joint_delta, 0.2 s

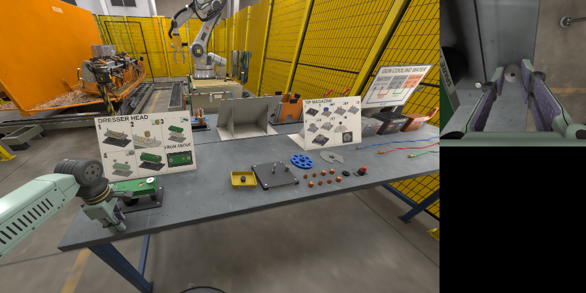R joints -92 103 89 115 77 86 71, 595 248 25, 0 0 -100, -100 5 0, 25. Torso joints 608. Base. Camera 241 -23 535, 79 -22 -57, -26 -96 0

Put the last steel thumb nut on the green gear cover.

R499507489498489507502494 B500500500
